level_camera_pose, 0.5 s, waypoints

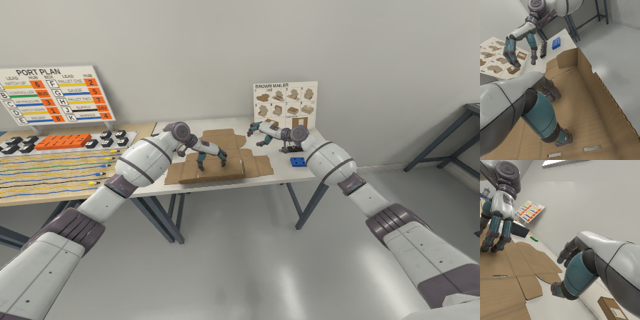R 81 542 709, -49 79 37, -63 -61 47, 49, tips 21 23 153, 30 93 154, 5 93 154. L -144 610 570, 0 100 1, -95 1 -31, 87, tips 22 -5 153, 30 -112 154, 5 -113 154. Base. Head -7 45. Camera 1483, 0 71 71, 100 0 0
R520636427451579537437439547049t500500500i500500500m500500500 L464653393500600501405501469087t500500500i500500500m500500500 B500500500 E500500

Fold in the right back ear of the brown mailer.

R519644427451579538437438548049 L464655392501600500405500469088t503498500m499495502
